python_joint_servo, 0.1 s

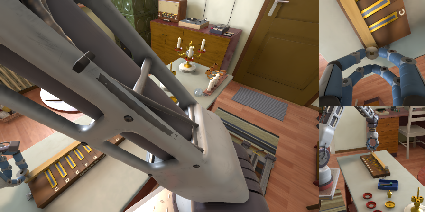R joints -52 33 99 0 48 -120, 662 450 79, 0 0 -100, -99 14 0, 19, tips 18 -17 145, 18 18 146, -18 5 141, -18 -5 141. Torso joints 299. Base. Camera 312 147 514, 60 -37 -71, -53 -85 0
arm.servo_j([-0.911, 0.577, 1.730, 0.002, 0.839, -2.092])
arm.gripper.move(0.019)
arm.move_thumb(0.018, -0.017, 0.145)
arm.move_index(0.018, 0.018, 0.146)
arm.move_middle(-0.018, 0.005, 0.141)
arm.move_ring(-0.018, -0.005, 0.141)
torso.move(0.299)
base.move(0.000, 0.000, 0.000)

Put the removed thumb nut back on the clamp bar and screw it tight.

arm.servo_j([-0.911, 0.586, 1.734, 0.002, 0.827, -2.092])
arm.gripper.move(0.004)
arm.move_thumb(0.018, 0.008, 0.133)
arm.move_index(0.018, -0.018, 0.127)
arm.move_middle(-0.018, -0.016, 0.128)
arm.move_ring(-0.018, 0.017, 0.128)
